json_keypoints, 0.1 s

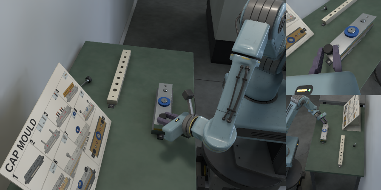R 437 333 75, 72 -60 -35, -64 -77 1, 24. Camera 470 983 724, 6 -75 -66, -99 -12 5
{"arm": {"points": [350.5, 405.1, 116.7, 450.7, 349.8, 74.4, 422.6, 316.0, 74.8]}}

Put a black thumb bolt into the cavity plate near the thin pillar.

{"arm": {"points": [350.4, 405.0, 111.8, 443.0, 340.6, 69.6, 430.2, 325.2, 69.7]}}
